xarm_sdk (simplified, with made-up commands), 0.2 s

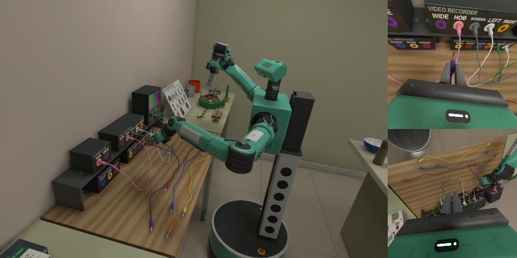R 409 92 453, 15 34 -93, 0 94 35, 5. L 623 412 182, 70 -14 -70, -19 -98 1, 12. Base. Camera 170 1435 785, 20 -89 -42, -96 -26 8
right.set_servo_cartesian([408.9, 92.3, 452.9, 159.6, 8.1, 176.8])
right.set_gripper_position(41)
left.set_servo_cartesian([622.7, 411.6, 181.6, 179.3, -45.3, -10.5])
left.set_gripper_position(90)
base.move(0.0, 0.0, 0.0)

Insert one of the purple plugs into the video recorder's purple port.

right.set_servo_cartesian([409.7, 92.0, 452.5, 159.6, 8.0, 176.8])
right.set_gripper_position(59)
left.set_servo_cartesian([676.2, 434.0, 180.1, 180.2, -45.1, -0.6])
left.set_gripper_position(0)
